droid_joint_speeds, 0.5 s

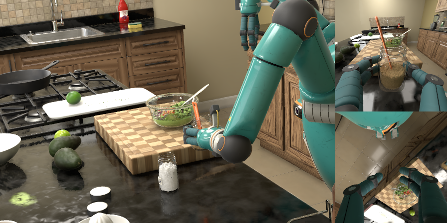R joints 156 40 -70 92 135 -103 5, 302 42 291, 0 0 -100, 0 100 0, 36, tips 0 -27 145, 12 26 147, -12 26 147. L joints 26 145 -66 126 58 78 109, 363 357 119, 61 -77 -16, -79 -61 -9, 46, tips 0 35 145, 12 -29 146, -12 -28 146. Torso joints 398. Camera -106 1622 599, 39 -87 -30, -92 -38 -8

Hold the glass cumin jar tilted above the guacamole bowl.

[-0.02, -0.01, -0.02, -0.06, -0.02, 0.03, 0.01, 0.72, 0.000, 0.000, 0.000, 0.000, 0.000, 0.000, 0.000, 0.000, 0.000, 0.26, -0.26, 0.66, -0.37, -0.68, -0.38, 0.70, 0.75, 0.000, 0.000, 0.000, 0.000, 0.000, 0.000, 0.000, 0.000, 0.000, 0.002]
